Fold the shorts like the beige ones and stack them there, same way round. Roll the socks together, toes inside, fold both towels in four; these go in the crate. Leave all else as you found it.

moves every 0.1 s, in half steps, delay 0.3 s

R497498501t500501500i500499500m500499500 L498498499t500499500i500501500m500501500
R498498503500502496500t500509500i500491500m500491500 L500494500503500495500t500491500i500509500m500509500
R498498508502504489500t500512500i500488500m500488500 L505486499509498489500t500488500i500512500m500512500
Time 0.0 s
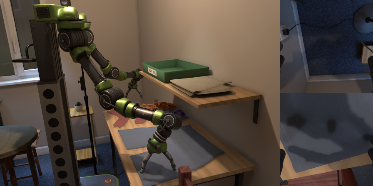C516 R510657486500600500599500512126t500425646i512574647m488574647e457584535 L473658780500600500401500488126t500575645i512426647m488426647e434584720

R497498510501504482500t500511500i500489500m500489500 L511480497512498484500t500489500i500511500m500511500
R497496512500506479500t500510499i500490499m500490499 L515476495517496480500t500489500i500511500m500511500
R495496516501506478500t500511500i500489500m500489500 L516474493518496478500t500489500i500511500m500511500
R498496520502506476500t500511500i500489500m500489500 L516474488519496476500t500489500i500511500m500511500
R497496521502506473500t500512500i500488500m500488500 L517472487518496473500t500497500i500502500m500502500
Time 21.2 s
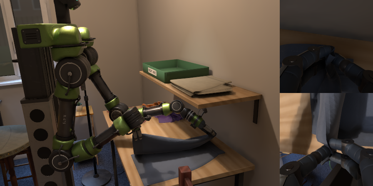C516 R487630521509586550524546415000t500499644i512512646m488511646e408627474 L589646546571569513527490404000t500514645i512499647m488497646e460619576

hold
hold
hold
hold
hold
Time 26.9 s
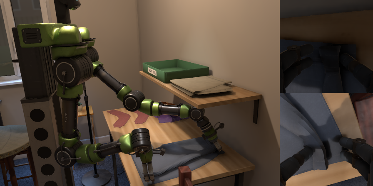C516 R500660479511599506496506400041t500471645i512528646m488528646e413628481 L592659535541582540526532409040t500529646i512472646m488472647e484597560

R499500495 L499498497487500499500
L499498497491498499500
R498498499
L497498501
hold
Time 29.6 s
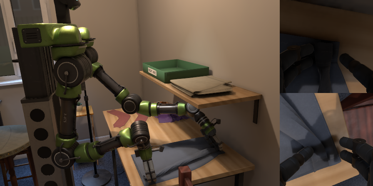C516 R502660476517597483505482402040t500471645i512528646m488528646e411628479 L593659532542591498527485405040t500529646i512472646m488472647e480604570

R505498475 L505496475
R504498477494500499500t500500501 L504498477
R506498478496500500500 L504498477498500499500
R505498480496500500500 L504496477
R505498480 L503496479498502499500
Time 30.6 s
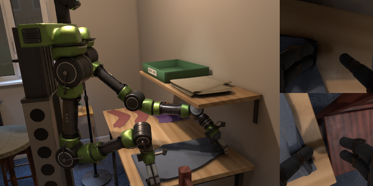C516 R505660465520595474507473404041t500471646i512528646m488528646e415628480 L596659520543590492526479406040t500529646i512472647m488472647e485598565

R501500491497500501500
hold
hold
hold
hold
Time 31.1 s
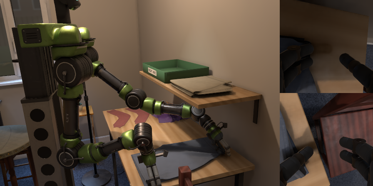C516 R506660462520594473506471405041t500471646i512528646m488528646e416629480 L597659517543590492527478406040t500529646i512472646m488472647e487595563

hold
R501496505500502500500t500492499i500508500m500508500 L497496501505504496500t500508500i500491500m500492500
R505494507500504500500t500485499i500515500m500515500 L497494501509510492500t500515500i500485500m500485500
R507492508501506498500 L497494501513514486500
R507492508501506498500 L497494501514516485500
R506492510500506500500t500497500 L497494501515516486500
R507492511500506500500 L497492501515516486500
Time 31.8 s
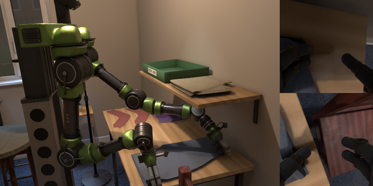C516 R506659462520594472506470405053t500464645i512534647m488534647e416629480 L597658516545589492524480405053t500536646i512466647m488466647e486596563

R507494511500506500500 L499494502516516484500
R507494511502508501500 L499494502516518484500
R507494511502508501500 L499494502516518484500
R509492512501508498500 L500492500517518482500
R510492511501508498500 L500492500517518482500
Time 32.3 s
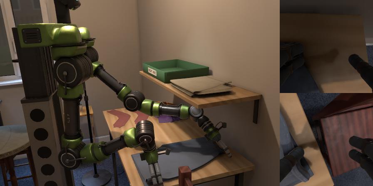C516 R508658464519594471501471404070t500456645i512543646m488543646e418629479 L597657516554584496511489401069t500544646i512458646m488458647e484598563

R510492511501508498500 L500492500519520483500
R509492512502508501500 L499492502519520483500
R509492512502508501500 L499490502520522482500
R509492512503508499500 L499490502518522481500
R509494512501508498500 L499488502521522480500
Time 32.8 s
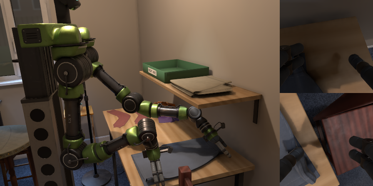C516 R510657466517594471495472404070t500456645i512543646m488543646e420629478 L598656516563577499496502400070t500544646i512458646m488457647e482601563

R511494513501508498500 L497488501521522480500
R511494513503508499500 L498486499521522480500
R511492513503508499500 L498486499521522480500
R511492513503508499500 L497486501521522480500
R511494513502510501500 L496486502522522478500
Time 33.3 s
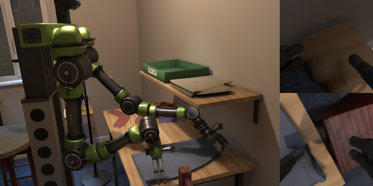C516 R513656468515595471489473404070t500456645i512543646m488543646e422630477 L598654516573568499482518403070t500544646i512458646m488457647e479603563

R511494513503510499500 L496484502522524478500
R511494513503510499500 L496484500525524477500
R511494513503510499500 L494484499525524477500
R511494513503510499500 L493482500525524477500
R513494514503510499500 L493482500525526477500
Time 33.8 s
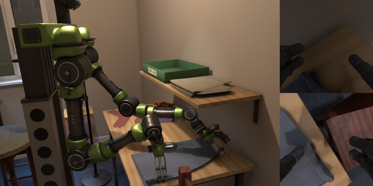C516 R516654471513595472483474405070t500456645i512543646m488543646e426630476 L598651516583556496470537412070t500544646i512458646m488457647e476606564

R513494514503510499500 L490482501526526478500
R513494514503510499500 L488482500526526478500
R511494513503510499500 L488482500526526478500
R511494513505510499500 L487484499527526477500
R513494514505510499500 L487484499527526477500
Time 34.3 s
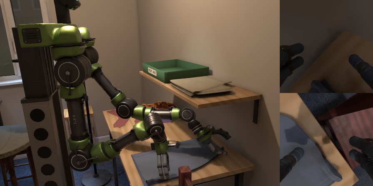C516 R518654474511596473476476406070t500456645i512543646m488543646e428630476 L597648516589543489463558428070t500544646i512458646m488457647e473609565

R513496514505510499500 L487482499527526477500
R512496516503510499500 L484484500529526478500
R510496515503510499500 L481484501529526478500
R511496513503510499500 L478484501531528479500
R511496513505510499500 L478486501530528480500
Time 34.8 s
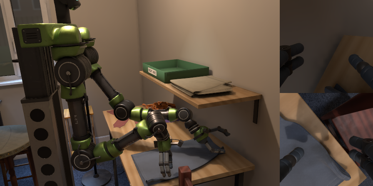C516 R521653477510596475468480407070t500456645i512543646m488543646e431630476 L595644515593531478462577449070t500544646i512458646m488457647e469612566

R513496514505510499500 L478486501531528479500
R513496514505510499500 L476488502531526479500
R513496514504510500500 L475490504533528480500
R511496513504510500500 L473490503532528481500
R511496513504510500500 L472494504532528481500
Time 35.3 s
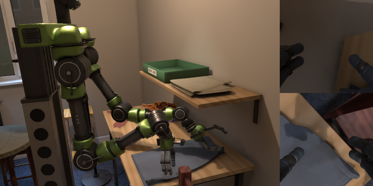C516 R524652479508597478461482409070t500456645i512543646m488543646e433630476 L591641515591523465468592476070t500544646i512458646m488457647e465615568

R511498513505510499500 L470494503532528481500
R511498513505510499500 L469494505533528482500
R511498513505510499500 L471496506532526484500
R507498508503508499500 L479496504523518488500
hold
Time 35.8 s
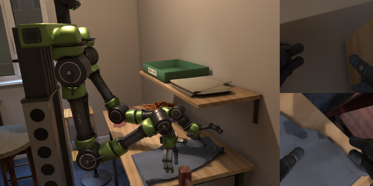C516 R527652482507598480455486412070t500456645i512543646m488543646e436630476 L586639515585520452480598505070t500544646i512458646m488457647e460618570

hold
R499498502
hold
hold
R501498505502502501500 L488500505512510495500
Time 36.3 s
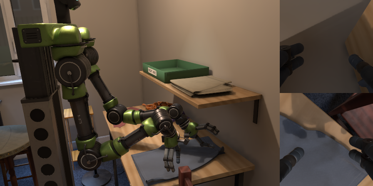C516 R529652484506598482450488414070t500456645i512543646m488543646e437630476 L582639515581522445489597522070t500544646i512458646m488457647e458620571

R507498508503506499500 L477500508522518490500
R509498512504510500500 L468502511531526486500
R509498512505510499500 L466502510534528485500
R511498513505510499500 L463504511536528486500
R511498513505510499500 L463504511536528486500
R511498513504510500500 L464506514537528489500
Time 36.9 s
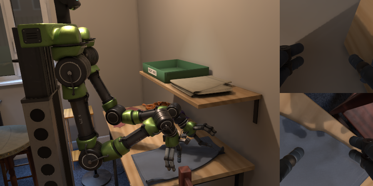C516 R530652485505599484447489416070t500456645i512543646m488543646e438630476 L578639516576525440497594535070t500544646i512458646m488457647e456621572

R509498512504510500500 L463508516537528489500
R509498512504510500500 L464508518536526491500
R509500512504510500500 L464508518536526491500
R509500512504512500500 L463508520536526491500
R509500512504510500500 L463510520535528492500
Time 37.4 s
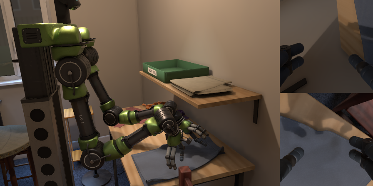C516 R532652488504599487441492420070t500456645i512543646m488543646e440630476 L570641519565536433515580558070t500544646i512458646m488457647e452623573

R509498512503510499500 L463512520535528495500
R507498511503510499500 L464512523535526495500
R507498511505510499500 L464510523535526495500
R507498511505510499500 L464510523535526495500
R507498511504510500500 L464510523534526497500
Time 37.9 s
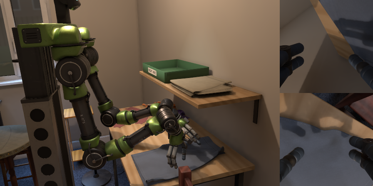C516 R535652491503599490435494424070t500456645i512543646m488543646e442629477 L562644523553551433532562572070t500544646i512458646m488457647e448624575

R507498511504510500500 L464512526533526499500
R508500509503510499500 L464510526532526500500
R508500509503510499500 L467510525532526500500
R507500511503510499500 L467510525532526500500
R506498510504508500500 L467510525532526500500
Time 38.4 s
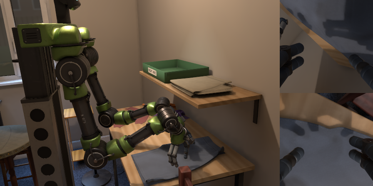C516 R537652493502600493429497429070t500456645i512543646m488543646e444629477 L555647528542567439548541578070t500544646i512458646m488457647e444626576

R506498510504508500500 L467508525530526501500
R507498508503508499500 L468508523530524501500
R506498510502510501500 L470506524529524503500
R506498510502510501500 L471506522529524503500
R506498510502508501500 L473506523527524504500
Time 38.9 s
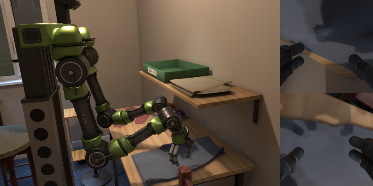C516 R539652495502600495425498434070t500456645i512543646m488543646e445629477 L548650534531580449563523574070t500544646i512458646m488457647e442626577

R506498510503508499500 L472506521527524504500
R504498509503508499500 L475504520526524503500
R505498507503508499500 L475504520526524503500
R505498507502508501500 L476502518525522505500
R505498507502508501500 L477502516524522507500
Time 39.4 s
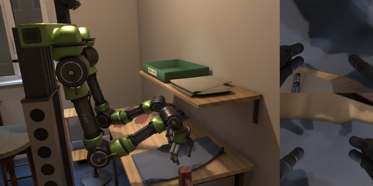C516 R540652497501600497420499439070t500456645i512543646m488543646e446629478 L541651539520590462575510565070t500544646i512458646m488457647e440627577

R502498508502508501500 L478502515522522506500
R502498508503508499500 L479502516522522506500
R503498506501508498500 L479502516520522505500
R503498506500506500500 L480500514520522505500
R503498506500506500500 L481500512519520507500
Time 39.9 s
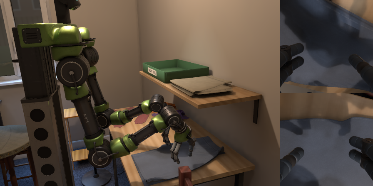C516 R541652499500600498417499444070t500456645i512543646m488543646e447629478 L536652542511596476585503553070t500544646i512458646m488457647e440627577

R502498508502506501500 L483498509518520506500
R502498508502508501500 L486498508518520506500
R503498506 L486498508518520506500
R503498506500506500500 L486498508518518506500
R501498505500506500500 L487498506515516506500
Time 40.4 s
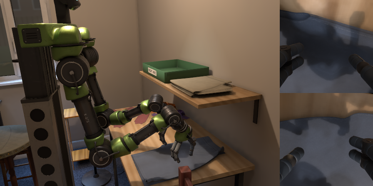C516 R542652500500600499414500449070t500456645i512543646m488543646e448628479 L533653545504599489592500539070t500544646i512458646m488457647e439627576

L491498504510512503500
R499498502
L497500501
hold
hold
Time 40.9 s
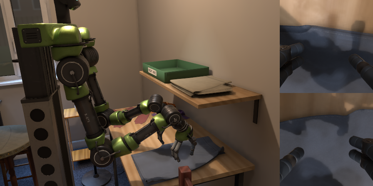C516 R543652501500600499412500452070t500456645i512543646m488543646e449628479 L530653547500600500596500528070t500544646i512458646m488457647e439627575

R498510499 L498508503
R501520498 L498516503
R502530497 L499526506
R503534495 L499528506
R500534496 L500528504
R500532496501500498500 L498528503
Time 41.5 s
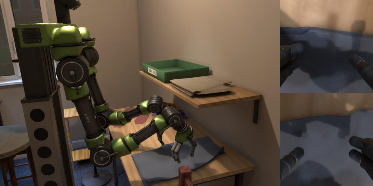C516 R543654501500600499412499452070t500456645i512543646m488543646e449628479 L530655547500600500596500527070t500544646i512458646m488457647e439627576

R499528497 L499526502
R500524500 L499522502
R499518502 L499518502
R499514502 L497514501
R497510501 L497512501
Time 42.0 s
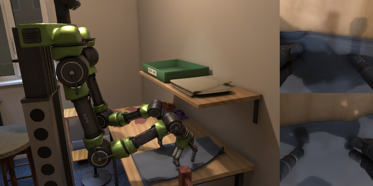C516 R544661500500600500412500452070t500456645i512543646m488543646e447629478 L530661548500600500596500527070t500544646i512458646m488457647e437627577

R497506501 L497508501
R497504501
hold
Li500499500
hold
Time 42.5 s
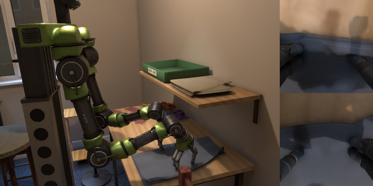C516 R544663500500600500412500452070t500456645i512543646m488543646e446629478 L530663548500600500596500527070t500544646i512458646m488457646e436628577

hold
Rt500505500i500495500m500495500 Lt500495500i500505500m500505500
hold
Rt500505500i500495500m500495500 Lt500495500m500505500
Rt500505500i500495500m500495500 Lt500495500i500505500m500505500
Rt500505500i500495500m500495500 Lt500495500i500505500m500505500
Rt500505500m500495500 Lt500495500i500505500m500505500
Rt500505500i500495500m500495500 Lt500495500i500505500m500505500
Rt500505500i500495500m500495500 Lt500495500i500505500m500505500
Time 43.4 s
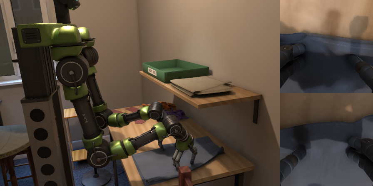C516 R544663500500600500412500452062t500460645i512540646m488539646e446629478 L530663548500600500596500527063t500540646i512461646m488460646e436628577

Rt500505500m500495500 Lt500495500i500505500m500505500
Rt500505500i500495500m500495500 Lt500495500i500505500m500505500
Rt500505500m500495500 Lt500495500i500505500m500505500
Rt500505500i500495500m500495500 Lt500495500i500505500m500505500
Rt500505500i500495500m500495500 Lt500495500i500505500m500505500
Rt500505500m500495500 Lt500494500i500505500m500505500
Rt500505500i500495500m500495500 Li500505500m500505500
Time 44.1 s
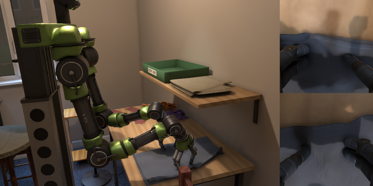C516 R544663500500600500412500452049t500468646i512534646m488533646e446629478 L530663548500600500596500527050t500534646i512468646m488467646e436628577

Rt500505500m500495500 Lt500494500i500505500m500505500
Rt500505500i500495500m500495500 Lt500494499i500505500m500505500
Rt500506500m500495500 Lt500494499i500505500m500505500
Rt500506500i500496500m500495500 Lt500494500i500505500m500505500
Rt500506500i500496500m500495500 Lt500495500i500505500m500505500
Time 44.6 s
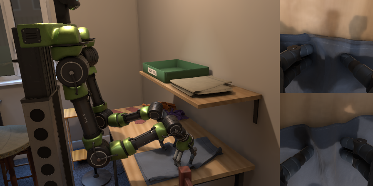C516 R544663500500600500412500452039t500473646i512529646m488529647e446629478 L530663548500600500596500527040t500529646i512473647m488472647e436628577

Rt500506499i500496500m500495500 Lt500495500i500505500m500505500
Rt500506499i500496500m500495500 Lt500494500i500505500m500505500
Rt500506500i500496501m500495500 Lt500494500i500505500m500505500
Rt500505500i500496500m500494500 Lt500494500i500506500m500505500
Rt500505500i500495500m500494500 Lt500494500i500506500m500505500
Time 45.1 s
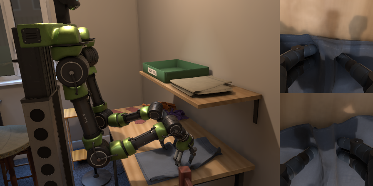C516 R544663500500600500412500452028t500479646i512524646m488524647e446629478 L530663548500600500596500527029t500524646i512478647m488477647e436628577

Rt500506500i500494500m500494500 Lt500493500i500506500m500506500
Rt500506500m500493500 Li500506500m500506500
Rt500507499i500495500m500493499 Lt500499499i500507499m500506499
Rt500501499i500494500m500493499 Li500507499m500506499
Ri500494500m500492499 Li500507499m500506499
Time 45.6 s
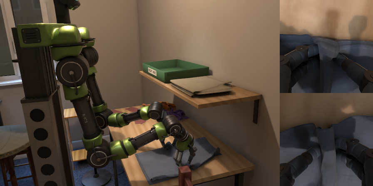C516 R544663500500600500412500452018t500484646i512519647m488519647e446629478 L530663548501600500596500527018t500518646i512483647m488482647e436628577

Ri500494499 Li500507500m500505500
Ri500493499m500493499 Lm500505500
Ri500493499m500493499 Li500507499m500505500
Rm500493499 Li500502499m500506500
Ri500494499m500493499 Lt500499500m500506500
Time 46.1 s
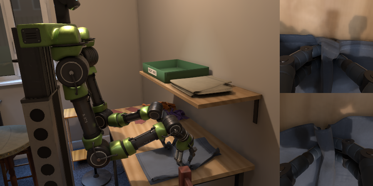C516 R544663500500600500412500452011t500485646i512513647m488514648e446629478 L530663548500600500596500527012t500518646i512489647m488488647e436628577

Ri500493499m500498499 Lm500507499
Rt500501500 Lm500505499
Rt500502499i500497499m500496499 Lt500488496i500511496m500511495
Rt500514494i500489495m500487495 Lt500477489i500519491m500519490
Rt500525488i500481490m500479490 Lt500469482i500526486m500525485
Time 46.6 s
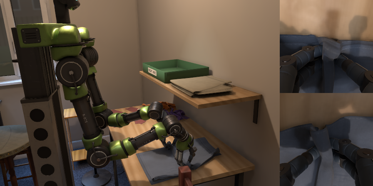C516 R544663500500600500412500452009t500484646i512509648m488510648e446629478 L530663548500600500596500527009t500518646i512491647m488493648e436628577

Rt500531482i500475486m500474486 Lt500470483
Lt500471484
Li500523487
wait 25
R498494499 L497494501
R497484498 L496486502
R496474500501500498500 L495476501501500498500
R494468499 L493468500
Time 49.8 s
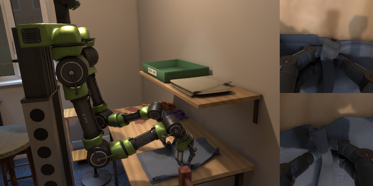C516 R544663500500600500412500452004t500487644i512507646m488508647e446629478 L530663548500600500596500527004t500516644i512494646m488495647e436628577

R491462499 L491462499
R491458499499500497500 L491458499501500498500
R491456499 L490456501501500498500
R491454499499500497500 L490454501502500497500
R488450500502500497500 L488450500
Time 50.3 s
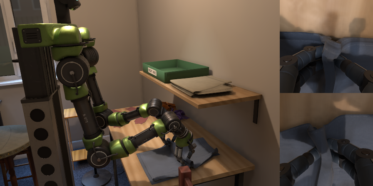C516 R543658500501600500412501452004t500487644i512507646m488508647e446629478 L529658548501600500596499527004t500516644i512494646m488495646e437628577

R487446499 L486448501500500496500
R484442500502500497500 L483442502500500496500
R480440502500500496500 L480440502500500496500
R476438505500498496500 L476436505502498497500
R474436505500498496500 L475436506502498497500
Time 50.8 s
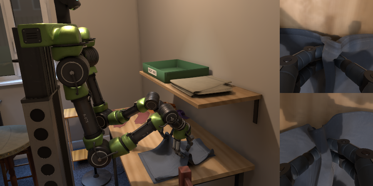C516 R541647500503600501412503452004t500487644i512507646m488508647e446629478 L527647548503600501596497527004t500516644i512494646m488495646e437627576

R471432506500498496500 L473434507503500495500
R473432507501498494500 L472432509501500494500
R474432508 L473432510501500494500
R476434509502498497500 L475432511
R481434510502498497500 L480436511502500497500
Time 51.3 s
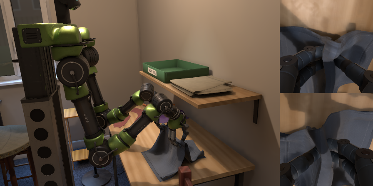C516 R536634501507600501413507451004t500487644i512507646m488508647e447629479 L523634549507600502596493527004t500516644i512494646m488495646e438627575

R482438511502498497500 L482438511502500497500
R485440510500500496500 L485442510502500497500
R485442510500500496500 L487442511502500497500
R487444511 L487446511502500497500
R487448511501498498500 L487448511
